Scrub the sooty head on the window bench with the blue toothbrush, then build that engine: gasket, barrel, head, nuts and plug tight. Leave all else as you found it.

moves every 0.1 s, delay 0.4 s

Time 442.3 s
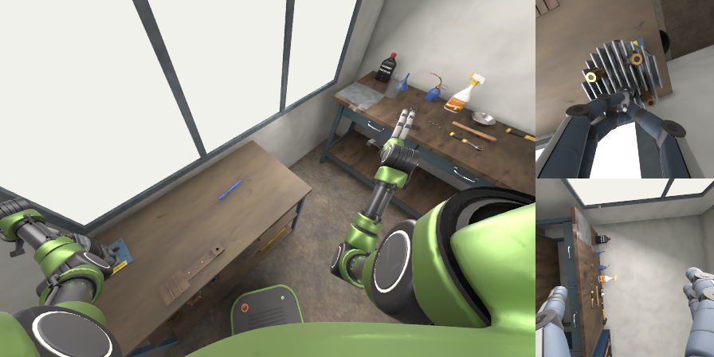C555 R622622392547500588500400500126t500413639i512586640m488585640e564653279 L295685308504600499400504492000t500508644i512492646m488503642e387630266

hold
L503497500500495501500t500481490i500519491m500509495
L502496500500488501500t500493497i500507497m500503498
L502496500500474502500t500501500i500499500m500499500
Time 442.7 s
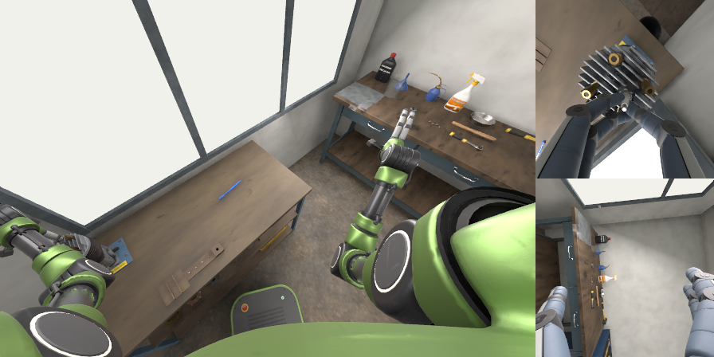C555 R622622392547500588500400500126t500413639i512586640m488585640e563653279 L295685308504600498403505522000t500507644i512492646m488503642e387631264

L501496499501459503500t500502500i500498500m500498500
L500496499502446505500t500502500i500497500m500497500
L499496498502438506500t500502499i500496500m500496500
L498496497503434506500t500507499i500494500m500487502
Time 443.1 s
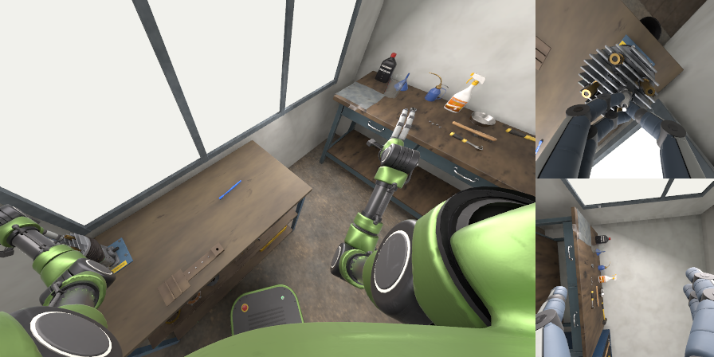C555 R622622392547500588500400500126t500413639i512586640m488585640e563653279 L295685308504600498401504514000t500509645i512491647m488503643e387630265

L499496496505433506500t500507500m500486503
L499496495507433506500t500507500m500488503
L500496495509433505500t500501501m500493502
L501496495511434504500i500499500m500496501
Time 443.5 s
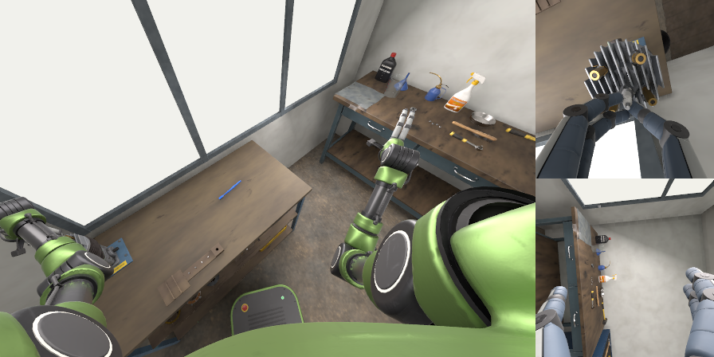C555 R622622391547500588500400500126t500413639i512586640m488585640e563653279 L294684308498600503418500443006t500515645i512487647m488497643e383625270

L502497494513434504500
L503500494514434503500t500499500
L503503494514438501500m500499500
L503502495510457500500
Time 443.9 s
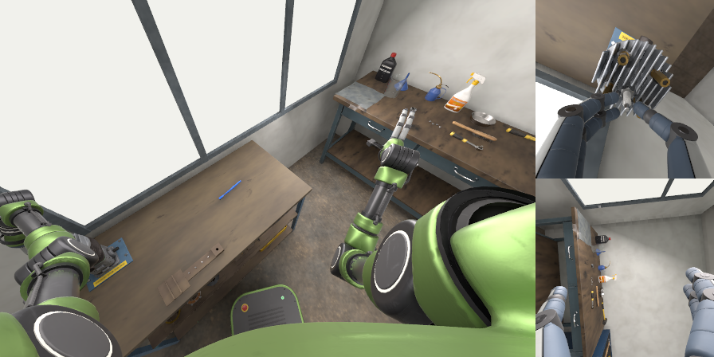C555 R622622392547500588500400500126t500413639i512586640m488585640e563653279 L294683307489599507475504403018t500520645i512484647m488485646e376614275

L502500496505478500500
L502499499502493500500
hold
hold
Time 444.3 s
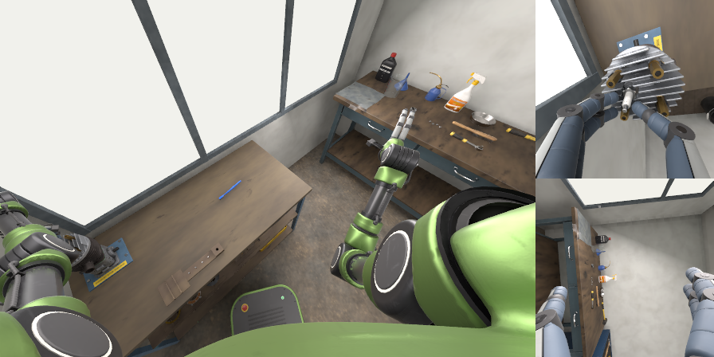C555 R622622392547500588500400500126t500413639i512586640m488585640e563653279 L294684306479597511549520415018t500519646i512483647m488484646e371609273

L501499499500503500500t500495500i500504500m500503500
L501499499499505500500i500505500m500504500
L501498499498507500500t500495500i500505500m500504500
L501498499497511500500t500495500i500505500m500504500
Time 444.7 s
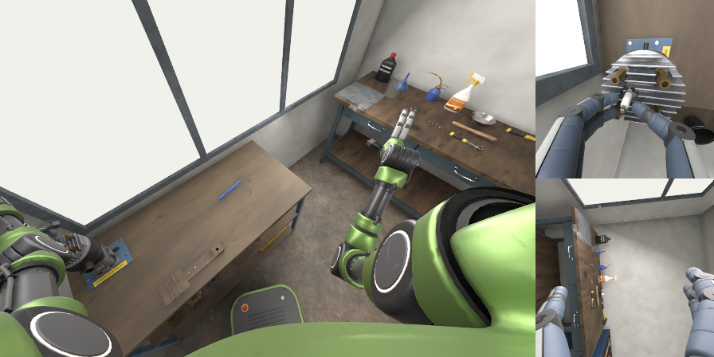C555 R622622392547500588500400500126t500413639i512586640m488585640e563653279 L294684305477597511558523422018t500519646i512483647m488483646e371609272

L501498500495523500500t500495500i500505500m500504500
L500498501491537500500t500499500i500505500m500504500
L500499503488550499500i500505500m500504501
L500499503487559498500i500500499m500504500
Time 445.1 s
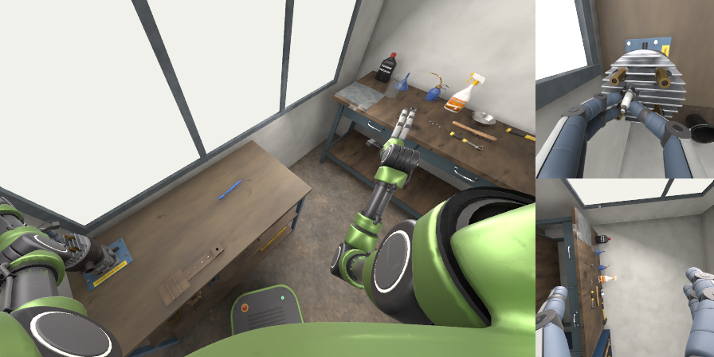C555 R622622392547500588500400500126t500413639i512586640m488585640e563653279 L294684305479597511552521417008t500513646i512488647m488488646e371608273

L500499503487564497500m500505500
L501499503488566496500t500487494i500509496m500507496
L502499502490566496500t500476488i500518492m500514492
L503499502492567496500t500470482i500524488m500518489
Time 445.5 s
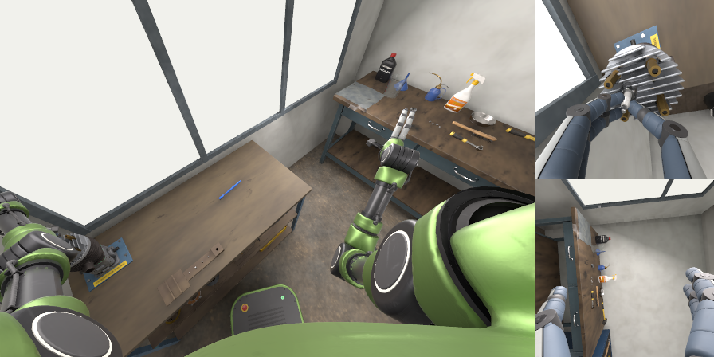C555 R622622392547500588500400500126t500413639i512586640m488585640e563653279 L293684306485599509502509400004t500513646i512492647m488492647e374611275

L504498502494567496500
L505498501496567496500t500474484i500525487m500510494
L506499499497567496500t500476486i500526486
L505498499499563496500
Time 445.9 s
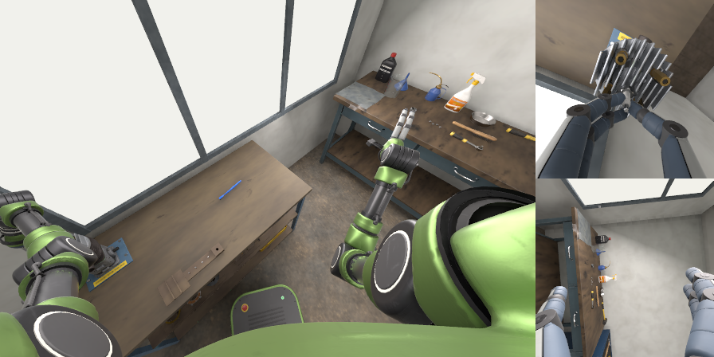C555 R622622392547500588500400500126t500413639i512586640m488585640e563653279 L294685307496600504429500429000t500509645i512492646m488503642e382622272

L504498498500544497500
L500498497501523499500t500478485i500523487m500511494
Lt500482488i500522488m500512494
hold
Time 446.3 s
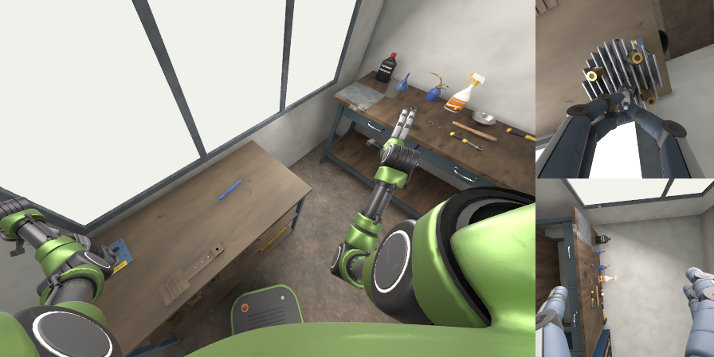C555 R622622391547500588500400500126t500413639i512586640m488585640e563653279 L295685308504600498400504502000t500505643i512493646m488502641e386630265

Lt500485490
L496497498501499500500
L496497497501495501500t500493495i500514492m500505497
L496497497501488501500t500508502i500499498m500492502
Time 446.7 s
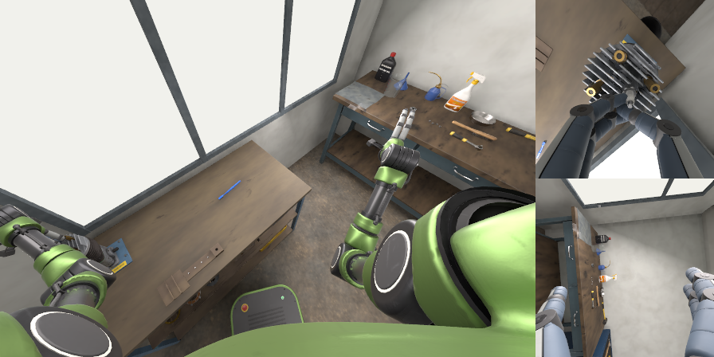C555 R622622391547500588500400500126t500413639i512586640m488585640e562653279 L295685308504600498403505522000t500498639i512496646m488502642e386631264

L496497497501474502500t500519506i500489501m500483505
L495497497501459503500t500520506i500487501m500483505
L496498496502446504500i500490501
L497499495503437504500t500511503i500496500
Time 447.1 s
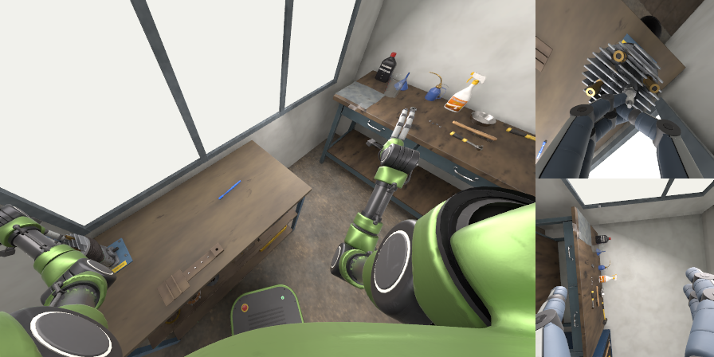C555 R622622392547500588500400500126t500413639i512586640m488585640e562653279 L295685308504600498402504517000t500499640i512495646m488500642e386631264

L499498496504434505500t500504501i500499500
L499497497505432505500t500501500m500498500
L499496497507433505500t500499500m500499500
L500496496509433505500
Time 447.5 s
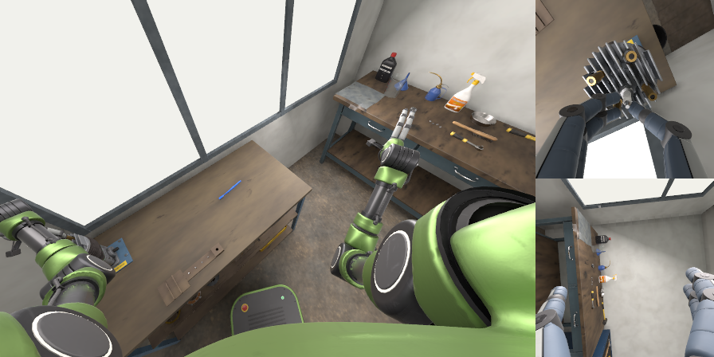C555 R622622392547500588500400500126t500413639i512586640m488585640e563653279 L294684308500600502408501461017t500518645i512483647m488484646e385627269

L501496494511434505500
L502496493512434504500
L503499493514434502500
L504503494514438501500
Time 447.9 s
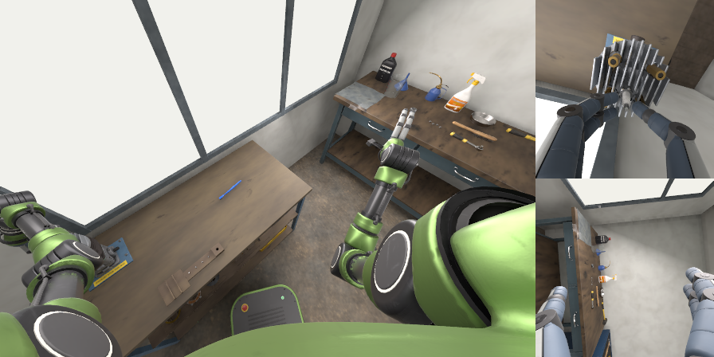C555 R622622392547500588500400500126t500413639i512586640m488585640e563653279 L294684307492599506456502410018t500519646i512483646m488483647e378617274

L503503496510457500500
L502501497505478500500
L502499499502493500500
L502499499
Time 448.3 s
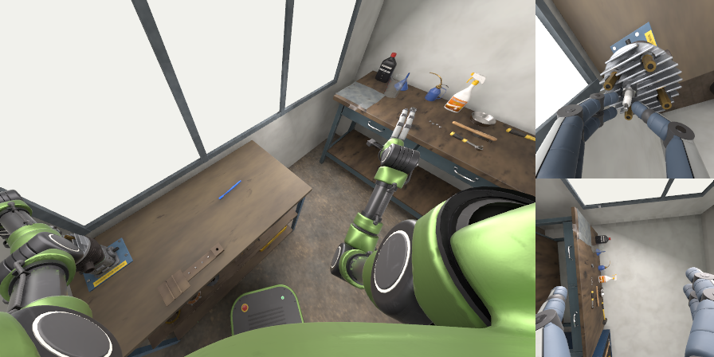C555 R622622391547500588500400500126t500413639i512586640m488585640e563653279 L294683306480597511533517407018t500518646i512483646m488483647e372610273

hold
Lt500495500i500504500m500504500
L501498498500502500500i500505500m500505500
L501498499499505500500t500494500i500505500m500505500
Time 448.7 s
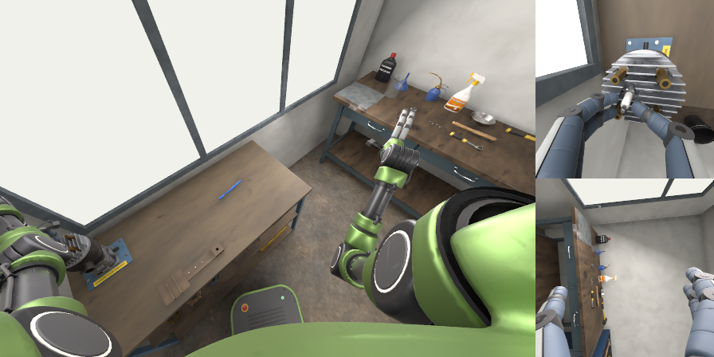C555 R622622392547500588500400500126t500413639i512586640m488585640e563653279 L294684305477597511558523422018t500518646i512483646m488483647e371609272

L501499499498507500500t500494500i500505500m500505500
L501499500497511500500t500494500i500505500m500505500
L501499501495523500500t500500499i500505500m500505500
L500498502491537500500i500501500m500505500
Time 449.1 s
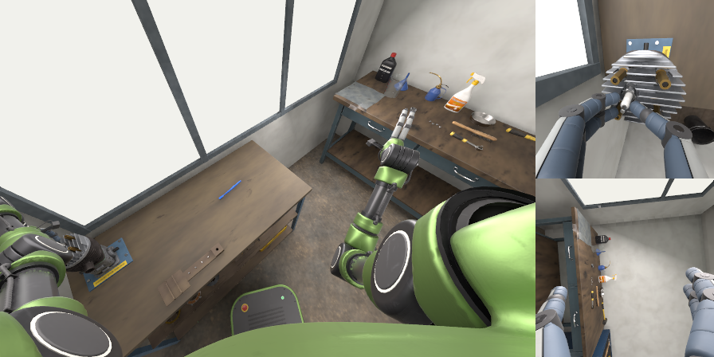C555 R622622392547500588500400500126t500413639i512586640m488585640e563653279 L294684305478597511557522421010t500514646i512487647m488486647e371609272

L500499503488550499500t500497499i500501500m500501500
L500499503487559498500t500485494i500509496m500507496
L500499503487564496500t500475488i500517492m500515492
L501498504488566496500t500469481i500523487m500520488
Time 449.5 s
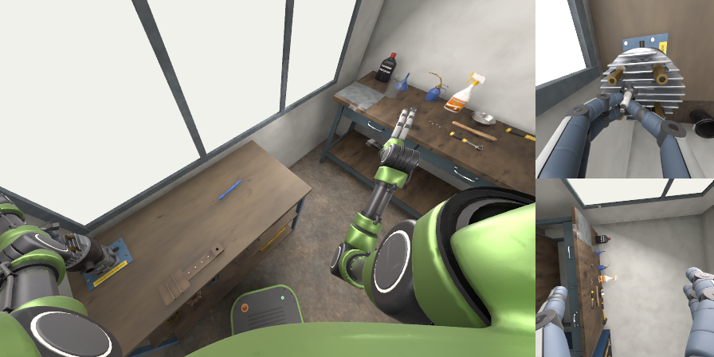C555 R622622392547500588500400500126t500413639i512586640m488585640e563653279 L294684306480597511541519411004t500512646i512491647m488492647e372609274

L501498505490567496500t500471482m500514492
L502498505492567496500
L503498505495567496500
L504497506497567496500i500521489
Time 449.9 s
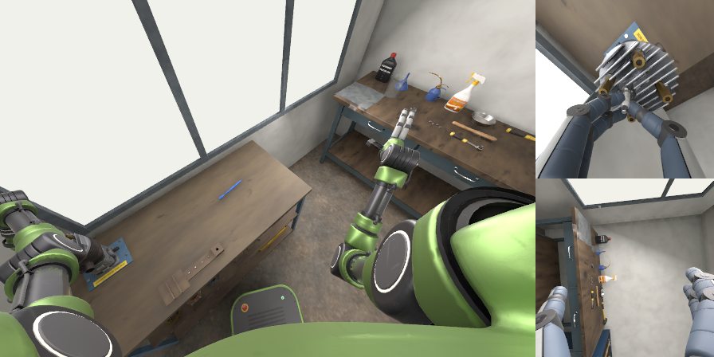C555 R622622392547500588500400500126t500413639i512586640m488585640e563653279 L294685306490599507473504404000t500509645i512492647m488501642e378616274

L505497506499567496500i500512493
L507497506500564496500
L507497506501545498500i500507496
hold
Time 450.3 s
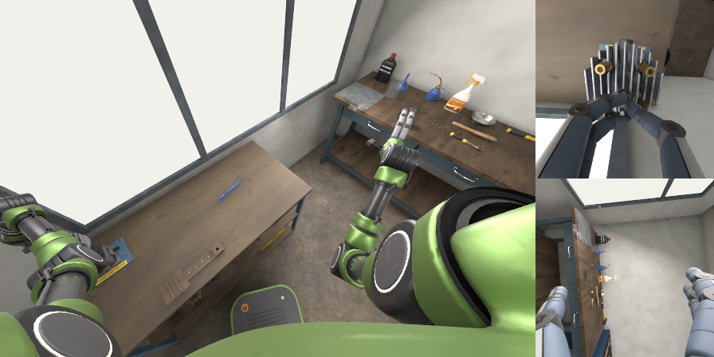C555 R622621392547500588500400500126t500413639i512586640m488585640e563653280 L294685307500600501412500453000t500506644i512505640m488503641e384627269

hold
hold
L507498504501500499500
L507498504501500499500
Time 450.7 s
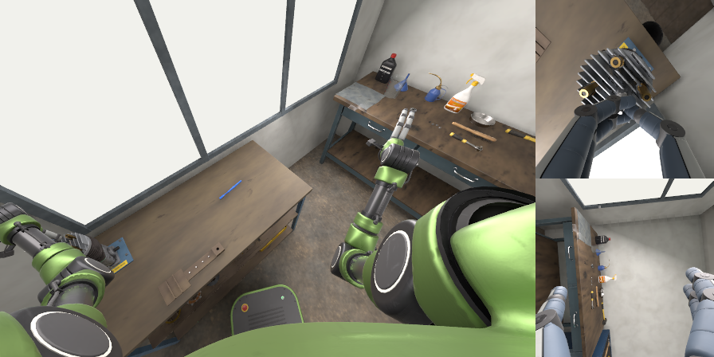C555 R623621392547500588500400500126t500413639i512586640m488585640e564653280 L295685307503600497402504518000t500506644i512505640m488503641e387631265

hold
Lt500475484i500507496m500509495
Lt500486491i500497500m500500499
Lt500508499i500481505m500481504
Lt500522502i500466506m500471505
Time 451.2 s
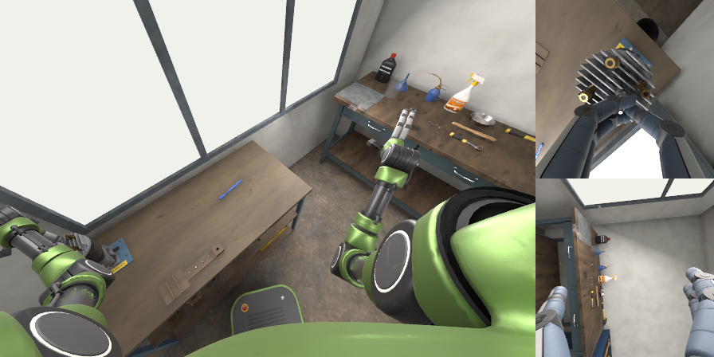C555 R623621392547500588500400500126t500413639i512586640m488585640e564653280 L295685307503600497402504522000t500506644i512505640m488503641e387631264

Lt500524503i500465507
Lt500518502i500465506m500481502
Li500481502
L501499499i500495500
Li500502500m500498500
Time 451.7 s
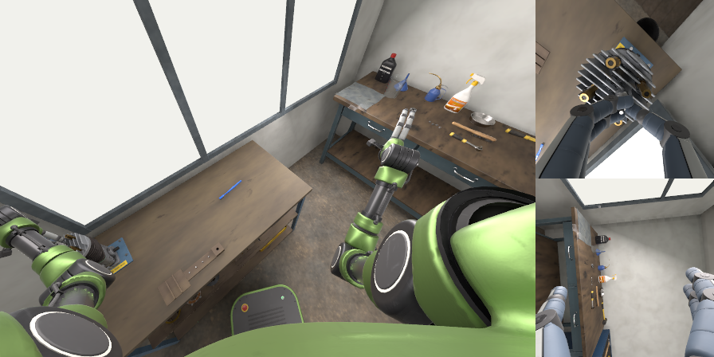C555 R623622392547500588500400500126t500413639i512586640m488585640e564653280 L295684308503600498403504522015t500519644i512491643m488483645e387631265

Li500504500
hold
L501498499
L502497500
